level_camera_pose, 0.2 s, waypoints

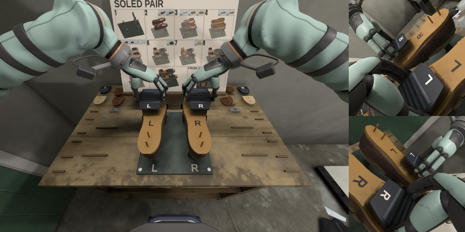R 78 235 272, 0 100 0, -100 0 7, 64, tips 14 1 105, 18 78 106, 3 78 105. L -74 237 272, 0 100 1, -100 0 -7, 64, tips 14 -1 105, 18 -77 105, 3 -77 105. Base. Head 0 33. Camera 417, 0 77 64, 100 0 0
R520559318500600500400500507064t500500500i500500500m500500500 L482559318500600501400500493064t500500500i500500500m500500500 B500500500 E500500

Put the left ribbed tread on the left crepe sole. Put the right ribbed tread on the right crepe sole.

R517562318499600500400499506049t499513500i500492501m500496500 L484563318501600500400501492050t501485501i499509501m500505500 E499499
